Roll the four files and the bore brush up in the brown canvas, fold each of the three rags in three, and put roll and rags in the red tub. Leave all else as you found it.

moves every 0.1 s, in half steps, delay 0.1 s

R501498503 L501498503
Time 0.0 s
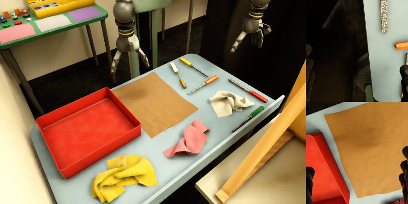C544 R475628442500600500591500541126t500425645i523574647m500574647r477574647e416538485 L614634487500600500409500459126t500576645i523426647m500426647r477426647e558532531

R501494503 L501496503
R501486503e505490498 L501488503e505492498
R501474503e505476498 L500474504e505478498
R500462504e505464498 L500462504e505466498
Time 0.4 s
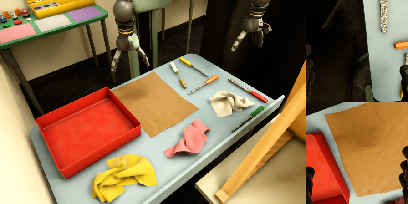C544 R475626442500600500591500541126t500425645i523574647m500574647r477574647e416537485 L615632486500600501409500459126t500576645i523426647m500426647r477426647e558531531

R499454504e505458498 L499454504e504462500
R499446502e506456500 L499446502e506458502
R501450503e507460498 L501450503e506460500
R501456503e506460496 L501458503e507462498
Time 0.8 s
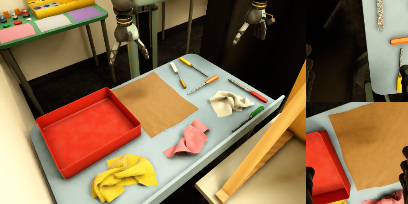C544 R475616442500600500591499541126t500425645i523574647m500574647r477574647e416528485 L614621487500600500409500459126t500576645i523426647m500426647r477426647e558522531

R501456503e506458496 L501458503e507462498
R501454503e505458498 L501456503e507462498
R500454504e505458498 L501454503e505462498
R499456504e505458498 L500456504e505460498
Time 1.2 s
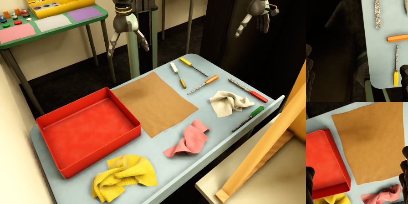C544 R475608442500600500591500541126t500425645i523574647m500574647r477574647e416519485 L615614486500600501409500459126t500576645i523426647m500426647r477426647e558512531

R499456502e506458496 L499458504e507460498
R501454503e508456497 L499454502e507460498
R501456503e508458497 L501456503e507462498
R500456504e505460498 L500458504e507462498
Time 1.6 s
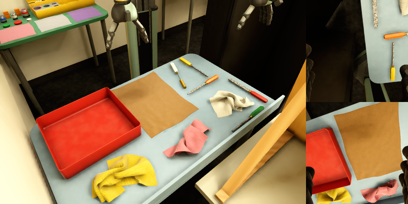C544 R475597442500600500591500541126t500425645i523574647m500574647r477574647e416509485 L614603486500600501409500459126t500576645i523426647m500426647r477426647e558503531

R500458504e505462498 L500458504e507464498
R501460503e508462497 L501460503e507464498
R501458503e508460497 L501460503e507464498
R501460503e506460496 L501462503e506466496
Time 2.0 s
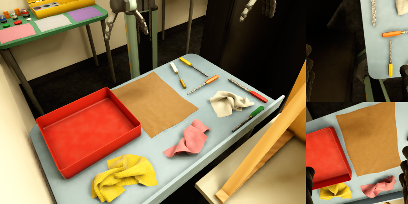C544 R475589442500600500591500541126t500425645i523574647m500574647r477574647e416500485 L614594487500600501409500459126t500576645i523426647m500426647r477426647e558494531

R500470504e507466494 L501470503e507470494
R500482504e506480496 L500482504e508482497
hold
hold
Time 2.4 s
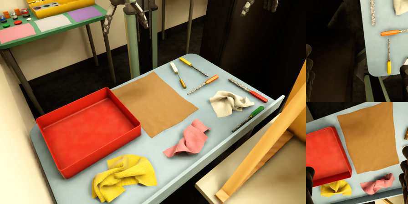C544 R475583442500600500591500541126t500425645i523574647m500574647r477574647e416493485 L615589487500600501409500459126t500576645i523426647m500426647r477426647e558487531

hold
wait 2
B501499501
B504494503
B510485506
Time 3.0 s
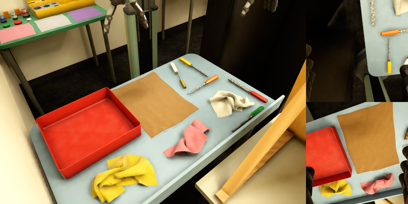C544 R475583442500600500591500541126t500425645i523574647m500574647r477574647e416493484 L615589487500600501409500459126t500576645i523426647m500426647r477426647e558487531

B516476510
R494504493 L494500493 B522468514
B528461517
B532455519
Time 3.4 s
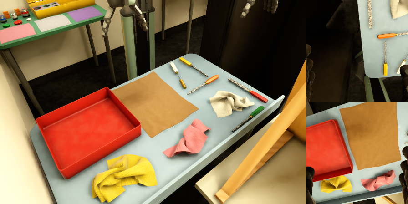C544 R474583435500600500590500543126t500425645i523574647m500574647r477574647e414493473 L613589483499600500410499457126t500576645i523426647m500426647r477426647e555487523

B534451521
B537448523
B539446524
B539446524
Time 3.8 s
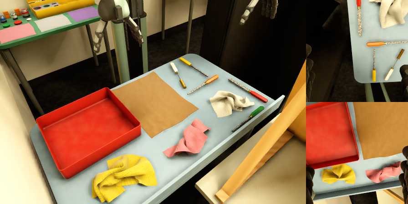C544 R471583409500600500587500549126t500425645i523574647m500574647r477574647e409493446 L606589466500600501413500451126t500576645i523426647m500426647r477426647e546487505

B538446524
B536449523
B533453521
B530457518
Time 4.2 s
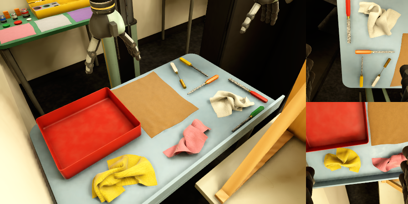C544 R470584386500600501584499554126t500425645i523574647m500574647r477574647e406493416 L601589452500600501416500445126t500576645i523426647m500426647r477426647e538487485

B526463516
B520471513
B514479509
B509487505
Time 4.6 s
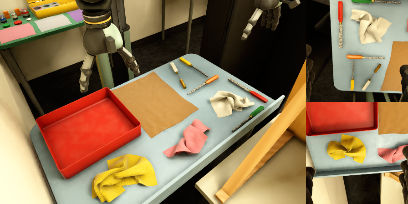C544 R471584365500600501581499559126t500425645i523574647m500574647r477574647e404493395 L598589438500600501419500441126t500576645i523426647m500426647r477426647e534487470

hold
hold
L501500506500502500500t500499500i500501500m500501500r500501500 B500500500
L502504501500504500500t500496500i500504500m500504500r500504500
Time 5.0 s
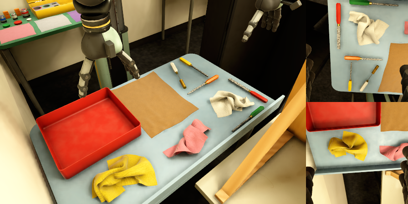C544 R471583362500600500580500560126t500425645i523574647m500574647r477574647e404493391 L597589436499600501420500440126t500576645i523426647m500426647r477426647e533486467

L500512493498508499500t500496502i500502501m500502501r500502501
L500516493498510499500t500487504i500506502m500506502r500506502
L503520495498514499500t500498500i500502500m500502500r500502500
L507522497498518499500t500499498i500503499m500503499r500503499
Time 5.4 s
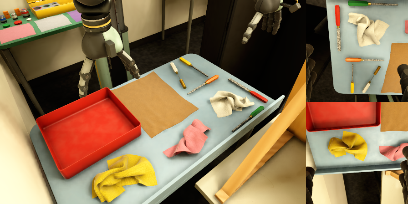C544 R471584362500600501580499560126t500425645i523574647m500574647r477574647e404493390 L598591435500600500417500444124t500571647i523429647m500429647r477429647e533488466

L507528497497520498500t500502498i500502499m500502499r500502499
L509532494497522498500t500499498i500503499m500503499r500503499
L508536491498526496500t500497499i500504499m500504499r500504499
L509538489498528496500i500504500m500504500r500504500
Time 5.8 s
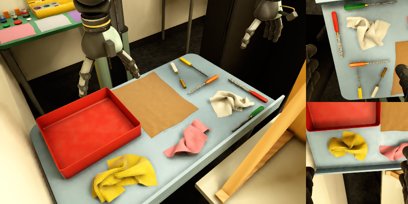C544 R471583362500600500580500560126t500425645i523574647m500574647r477574647e404493390 L599596434501600498411500455118t500569646i523433647m500433647r477433647e534493464

L508540488497530498500t500497500i500505500m500505500r500505500
L509544489495532497500t500495500i500505500m500505500r500505500
L510546488496532495500t500497500i500505500m500505500r500505500
L510546488497532493500t500496500i500505500m500505500r500505500
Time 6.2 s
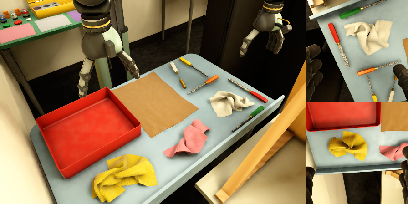C544 R471583362500600500580500560126t500425645i523574647m500574647r477574647e404493390 L601607430502600496402501479107t500564645i523440647m500440647r477440647e536501461

L510548488497534493500i500505500m500505500r500505500e516538494
L512550486496536495500t500496500i500505500m500505500r500505500e519542496
L512548486496536495500t500493500i500505500m500505500r500505500e518548495
L510550488499536494500t500495500i500505500m500505500r500505500e515548496
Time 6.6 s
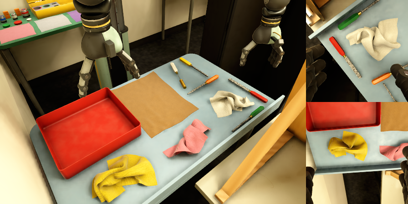C544 R471583362500600500580500560126t500425645i523574647m500574647r477574647e404493390 L604616427505600493400505501099t500561645i523445647m500445647r477445647e539510460

L513550487497536493500t500493500i500505500m500505500r500505500
L512550486497536493500t500496500i500505500m500505500r500505500
L510548488498534492500t500496500i500504500m500504500r500504500
L510546488498532492500t500496500i500505500m500505500r500505500
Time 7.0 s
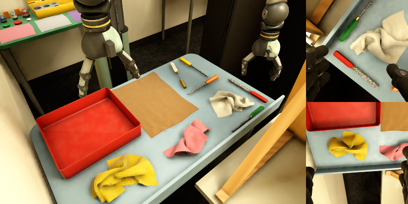C544 R471583362500600500580500560126t500425645i523574647m500574647r477574647e404493390 L606627424506599490405509529087t500555645i523450646m500450646r477450646e542520459

L509546487497532493500t500496500i500504500m500504500r500504500
L510544488499532494500t500495500i500505500m500505500r500505500
L509542489500530493500i500504500m500504500r500504500
L509538489498528492500t500494500i500505500m500505500r500505500
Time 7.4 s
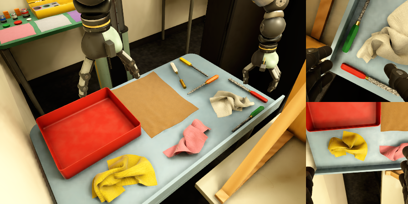C544 R471583362500600500580500560126t500425645i523574647m500574647r477574647e404493390 L609639420509599487417514554077t500550645i523456646m500456646r477456646e544530459

L508534491497526493500t500496500i500504500m500504500r500504500
L507532493499522494500t500495500i500505500m500505500r500505500
L507528493499520494500t500493500i500504500m500504500r500504500
L506526494499518494500i500505500m500505500r500505500
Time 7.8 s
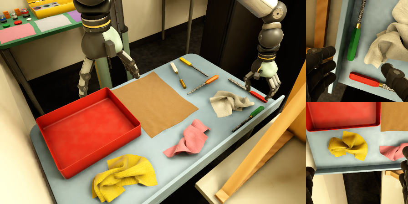C544 R471583362500600500580500560126t500425645i523574647m500574647r477574647e404493390 L611647417511598485430518569067t500545645i523461646m500461646r477461646e546538460

L505520496501516496500i500504500m500504500r500504500
L502514497499512497500t500495500i500505500m500505500r500505500
L500510500499508497500t500495500i500505500m500505500r500505500
L501506503t500495500
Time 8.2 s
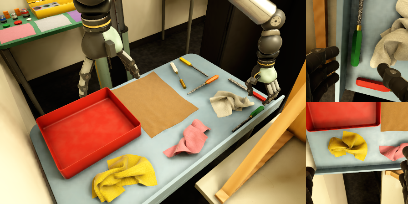C544 R471583362500600500580500560126t500425645i523574647m500574647r477574647e404493390 L612652415512598484439520577056t500540645i523466646m500466646r477466646e548543462

L499502502500502500500t500495500i500502500m500502500r500502500
L501498503t500495499i500502500m500502500r500502500
Lt500488497i500506499m500506499r500506499
Lt500499500i500501500m500501500r500501500
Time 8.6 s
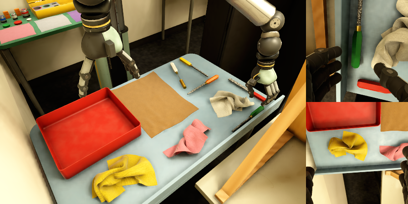C544 R471583362500600500580500560126t500425645i523574647m500574647r477574647e404493390 L613653415512598484441520578047t500534645i523470647m500470647r477470647e549545463

L498498503t500501500i500499500m500499500r500499500
Lt500503501
L497498505i500498500m500498500r500498500
L496496507
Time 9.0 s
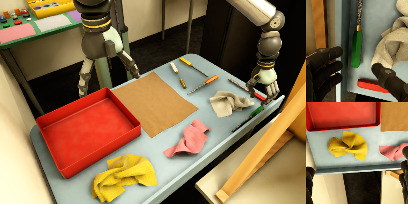C544 R471583362500600500580500560126t500425645i523574647m500574647r477574647e404493390 L613653415512598484441520578042t500531644i523471646m500471646r477471646e549545463

hold
hold
hold
hold
Le504518505
